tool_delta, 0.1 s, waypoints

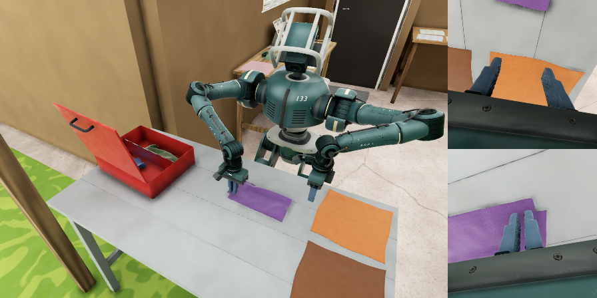R 21 790 759, 0 100 0, -84 0 54, 8. L 315 710 665, -1 100 0, 54 0 84, 60. Base. Camera 833, -1 60 80, 100 2 0

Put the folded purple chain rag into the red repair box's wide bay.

R478466480500500499523 L500500500500500500500 B500501500
